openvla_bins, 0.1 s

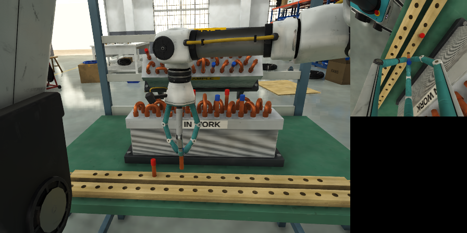R 17 98 641, 3 93 36, 9 -36 93, 11, tips 0 -11 199, 11 6 199, -11 6 199. Base. Camera 405, -3 -93 -36

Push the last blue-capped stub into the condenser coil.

127 110 123 128 128 128 0 128 128 128 128 128 128 128 128 128 128 128 128
